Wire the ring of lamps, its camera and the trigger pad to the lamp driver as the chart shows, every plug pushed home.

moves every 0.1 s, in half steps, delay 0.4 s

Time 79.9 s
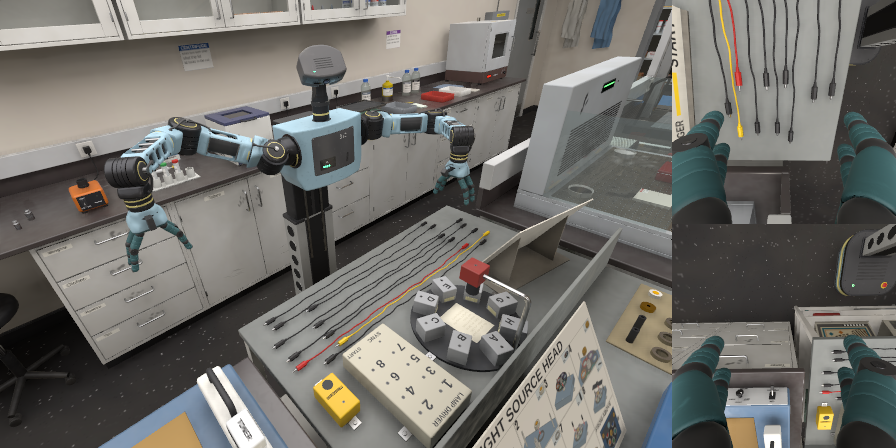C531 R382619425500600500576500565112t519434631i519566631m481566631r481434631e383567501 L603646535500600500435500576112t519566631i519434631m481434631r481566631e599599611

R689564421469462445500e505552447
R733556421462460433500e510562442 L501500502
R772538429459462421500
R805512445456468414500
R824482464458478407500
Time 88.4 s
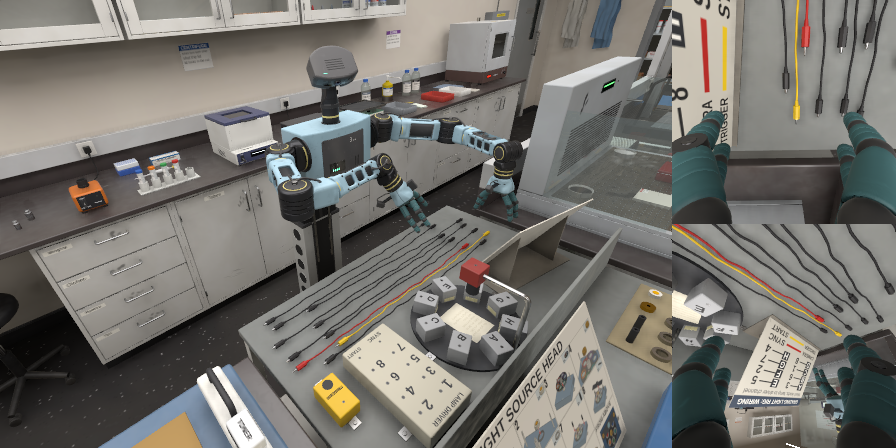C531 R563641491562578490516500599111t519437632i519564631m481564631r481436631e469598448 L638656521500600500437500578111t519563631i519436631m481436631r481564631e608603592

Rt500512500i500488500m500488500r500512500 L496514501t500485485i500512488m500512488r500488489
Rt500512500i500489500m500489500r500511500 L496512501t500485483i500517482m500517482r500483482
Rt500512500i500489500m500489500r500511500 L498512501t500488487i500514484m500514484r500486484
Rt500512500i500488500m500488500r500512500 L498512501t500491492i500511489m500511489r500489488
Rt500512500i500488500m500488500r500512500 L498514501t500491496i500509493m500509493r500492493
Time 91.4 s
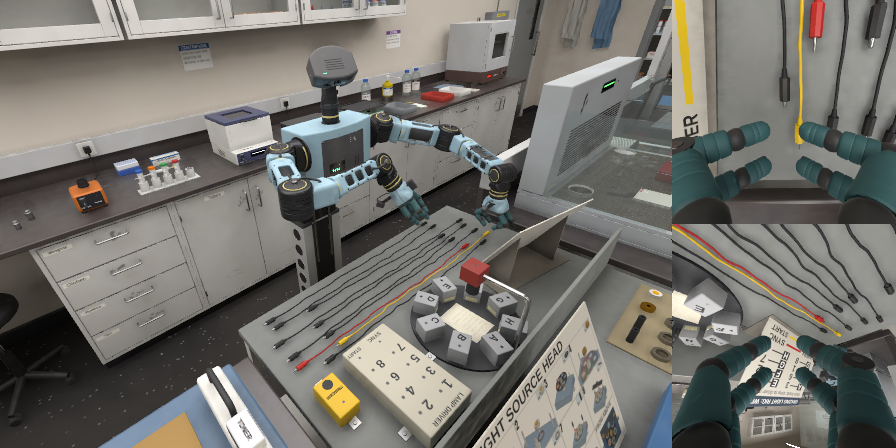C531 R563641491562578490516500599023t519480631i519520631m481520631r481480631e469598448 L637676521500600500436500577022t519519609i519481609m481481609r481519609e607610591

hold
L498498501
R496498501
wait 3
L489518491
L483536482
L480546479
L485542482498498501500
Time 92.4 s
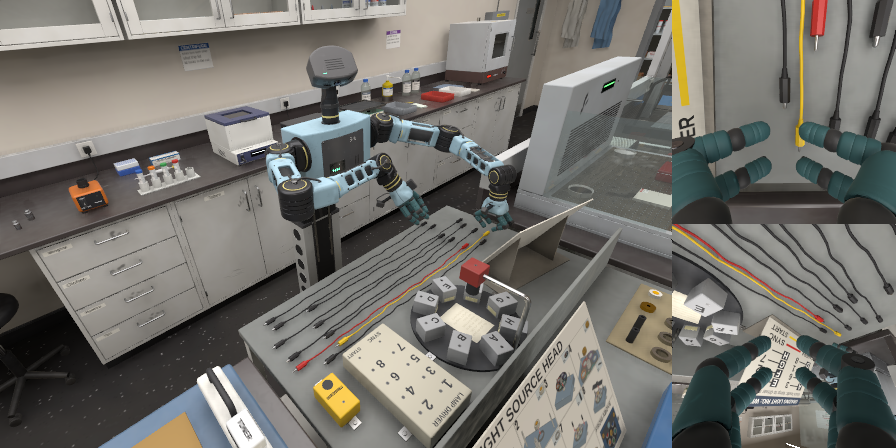C531 R562640491562578490516500599023t519480631i519520631m481520631r481480631e469598448 L637678521500600500436500577022t519519609i519481609m481481609r481519609e606611591

L490534489
L496526493
L497522497499500498500
L499518498
L499514498
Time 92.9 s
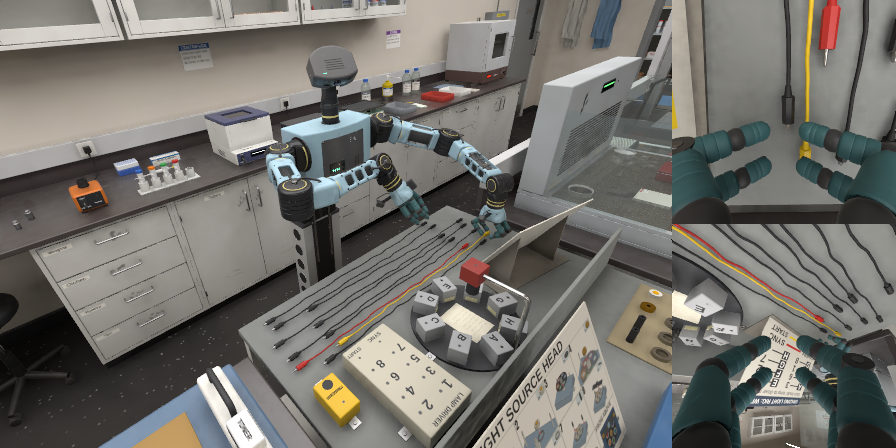C531 R563640491562578490516500599023t519480631i519520631m481520631r481480631e469598448 L635685518500600500436499577022t519519609i519481609m481481609r481519609e606614587

L499510498
L499510498e499498490
L497512499
Lr500501500
L498508501
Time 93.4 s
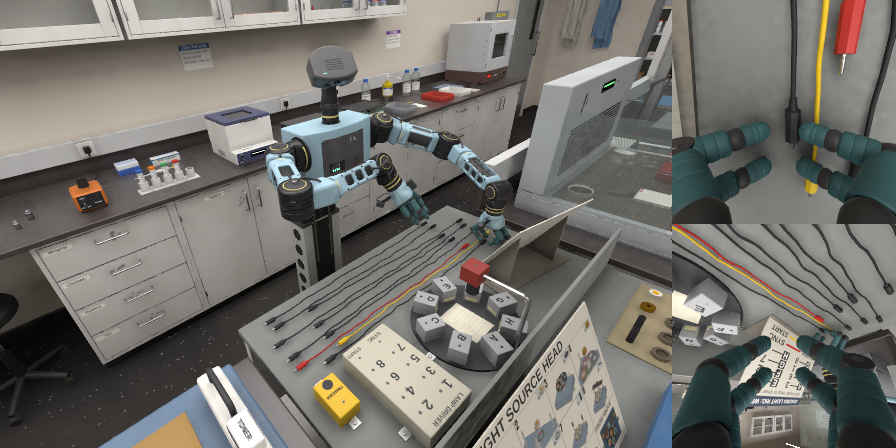C531 R562640491562578490516500599023t519480631i519520631m481520631r481480631e469598448 L635690517500600500436500577022t519519609i519481609m481481609r481519609e605616585

L498508501t500500501
Li500499501m500499501
Lr500502501
hold
Lm500498502r500502502
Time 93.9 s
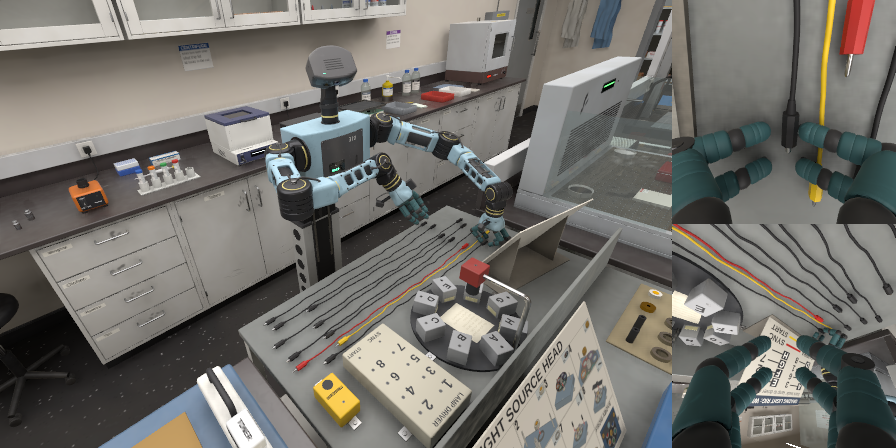C531 R562640491562578490516500599023t519480631i519520631m481520631r481480631e469598448 L635691516500600499436501577021t519519608i519482608m481482608r481518608e605616584

L498506501t500500502i500498502
L498504501
Lt500501502r500502502
hold
Li500498501m500498501
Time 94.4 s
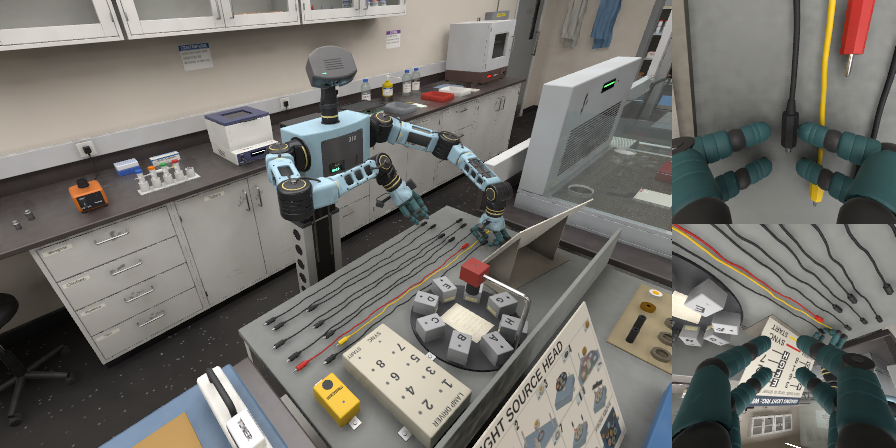C531 R562640491562578490516500599023t519480631i519520631m481520631r481480631e469598448 L635691516500600499436500577021t519519608i519482608m481482608r481519608e605616584

hold
hold
Lt500495500i500505500m500505500r500495500
hold
Lt500495500i500505500m500505500r500495500
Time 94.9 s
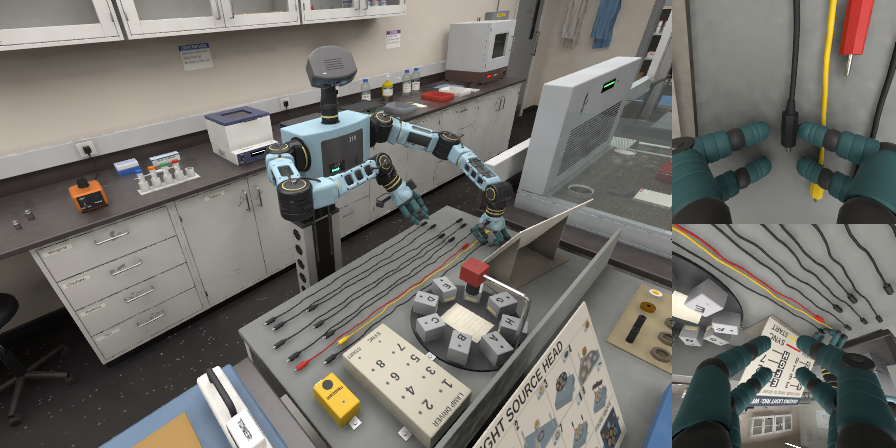C531 R562640491562578490516500599023t519480631i519520631m481520631r481480631e469598448 L635691516500600500436500577022t519519609i519481609m481481609r481519609e605616584

Lt500495500i500505500m500505500r500495500
Lt500495500i500505500m500505500r500496500
R498500501500502500500 Lt500501500i500499500m500505500r500496500
R498500501 Li500499500m500505500r500495500
Lm500505500
Lm500504501r500496501
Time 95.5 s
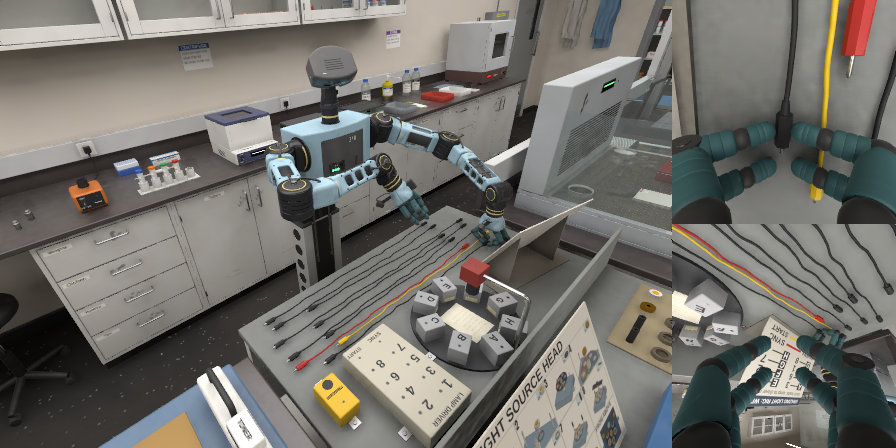C531 R562640491562578490516500599023t519480631i519520631m481520631r481480631e469598448 L635691516500600500436500577011t519513609i519486609m481486609r481514609e605616584

Lm500504501r500496501
Lt500498499i500504498m500502498r500497498
Lt500494497i500509495m500507494r500493494
Lt500492495i500512492m500510491r500490491
hold
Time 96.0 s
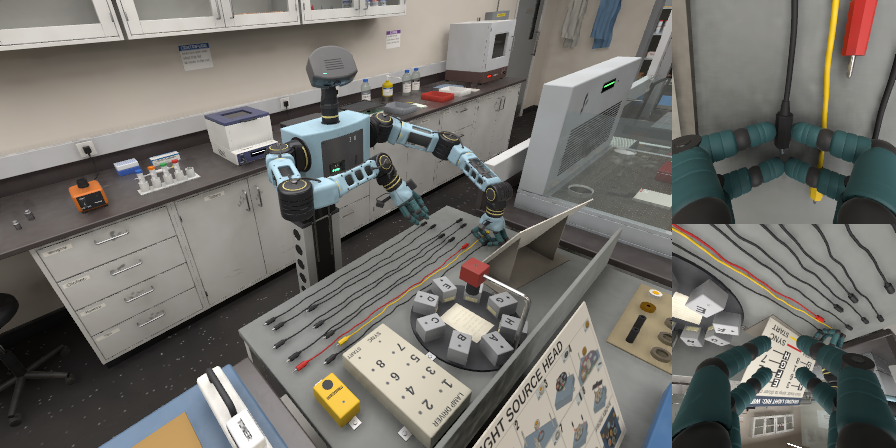C531 R562641491562578489517500599023t519480631i519520631m481520631r481480631e469598448 L635692516500600499436500577011t519513608i519486608m481493608r481508608e605616584

Lt500493496i500511493m500510492
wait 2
L497492503
L497480503
L496472501498498501500
R496498501 L494466500493498504500
L489464498486494509500
